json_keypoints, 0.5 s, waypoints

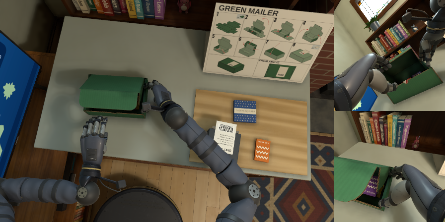R 626 -11 245, -3 58 -81, 100 1 -4, 83, tips 15 -2 125, 21 96 126, 4 96 125, -13 96 121, -28 97 106. L 486 107 313, 75 3 -66, -66 -3 -75, 50, tips 15 -14 125, 21 -79 126, 4 -79 126, -12 -80 122, -27 -82 110. Base. Camera 351 -127 1214, 24 3 -97, 11 -99 0
{"right": {"points": [630.6, -80.8, 342.7, 575.0, -11.3, 247.1, 677.8, -10.8, 243.2], "thumb": [15.2, -2.0, 124.6], "index": [21.2, 95.6, 125.8], "middle": [3.9, 96.1, 124.8], "ring": [-12.8, 95.8, 121.4], "little": [-27.7, 96.7, 106.3]}, "left": {"points": [395.6, 103.4, 391.8, 462.6, 106.1, 286.4, 508.5, 108.6, 338.6], "thumb": [14.9, -14.5, 124.7], "index": [20.9, -79.1, 125.6], "middle": [4.5, -79.0, 125.9], "ring": [-12.3, -79.6, 121.5], "little": [-27.3, -81.9, 109.5]}, "base": [0.0, 0.0, 0.000]}

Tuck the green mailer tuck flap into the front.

{"right": {"points": [630.7, -80.0, 333.3, 581.2, -11.8, 237.3, 669.1, -10.9, 232.9], "thumb": [9.9, 1.9, 124.7], "index": [20.0, 91.5, 126.4], "middle": [3.9, 96.3, 124.8], "ring": [-12.8, 96.0, 121.4], "little": [-27.3, 97.3, 105.8]}, "left": {"points": [407.5, 98.4, 428.1, 461.7, 100.9, 315.5, 513.5, 103.3, 362.1], "thumb": [14.8, -14.4, 124.7], "index": [20.9, -79.3, 125.8], "middle": [4.7, -79.6, 126.1], "ring": [-12.3, -79.5, 121.5], "little": [-27.3, -81.6, 109.1]}}
